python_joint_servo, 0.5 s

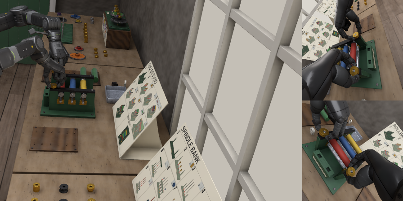R joints 135 39 -107 111 87 -60 51, 524 -86 139, 0 -1 -100, 91 42 -1, 24, tips 14 27 124, 24 65 126, 6 65 125, -10 42 57, -22 41 51. L joints 118 40 -89 99 107 -62 -6, 525 70 138, -1 0 -100, -42 91 0, 23, tips 16 -28 124, 24 -65 125, 6 -65 125, -10 -42 57, -22 -42 51. Torso joints 147. Base. Camera 559 -1701 918, 22 87 -45, 97 -17 15
right.servo_j([2.357, 0.681, -1.862, 1.940, 1.511, -1.050, 0.889])
right.gripper.move(0.024)
right.move_thumb(0.014, 0.027, 0.124)
right.move_index(0.024, 0.065, 0.126)
right.move_middle(0.006, 0.065, 0.125)
right.move_ring(-0.010, 0.042, 0.057)
right.move_little(-0.022, 0.041, 0.051)
left.servo_j([2.065, 0.700, -1.556, 1.723, 1.874, -1.086, -0.105])
left.gripper.move(0.023)
left.move_thumb(0.016, -0.028, 0.124)
left.move_index(0.024, -0.065, 0.125)
left.move_middle(0.006, -0.065, 0.125)
left.move_ring(-0.010, -0.042, 0.057)
left.move_little(-0.022, -0.042, 0.051)
torso.move(0.147)
base.move(0.000, 0.000, 0.000)

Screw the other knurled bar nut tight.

right.servo_j([2.459, 0.341, -1.971, 1.822, 1.539, -1.543, 1.962])
right.gripper.move(0.008)
right.move_thumb(0.016, 0.039, 0.121)
right.move_index(0.023, 0.059, 0.124)
right.move_middle(0.006, 0.062, 0.124)
right.move_ring(-0.010, 0.043, 0.056)
right.move_little(-0.021, 0.041, 0.051)
left.servo_j([1.908, 0.428, -1.367, 1.208, 2.220, -1.677, -1.256])
left.gripper.move(0.008)
left.move_thumb(0.014, -0.040, 0.121)
left.move_index(0.023, -0.060, 0.124)
left.move_middle(0.006, -0.060, 0.123)
left.move_ring(-0.010, -0.043, 0.056)
left.move_little(-0.021, -0.042, 0.051)
